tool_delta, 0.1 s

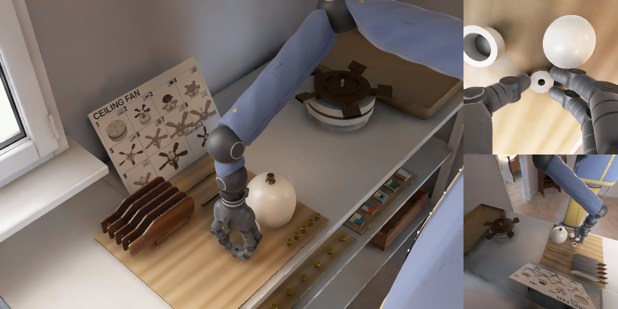R -21 1165 932, 2 100 -1, 90 -2 -44, 25, tips 0 -25 177, 15 22 178, -15 22 178. Base. Camera 1996, -2 66 75, 100 3 0

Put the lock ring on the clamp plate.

R501501494500500500485t500505498i500496499m500496499 B500500500
